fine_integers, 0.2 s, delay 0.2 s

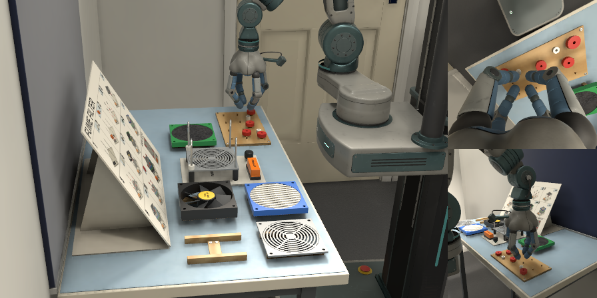R 348 -184 67, 0 1 -100, 93 38 0, 24, tips 0 -21 157, 22 0 158, 0 21 158, -21 0 157. Base. Camera 565 1417 696, -8 -90 -44, -100 9 1
34759,-18424,6718,-17465,-26046,-44,2373,0,-2145,15696,2177,0,15771,0,2128,15783,-2127,0,15706,0,0,0

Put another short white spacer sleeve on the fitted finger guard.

34126,-19264,5611,-17629,-26064,-24,2377,0,-2149,15694,2142,0,15757,0,2119,15787,-2182,0,15710,-2,0,-4
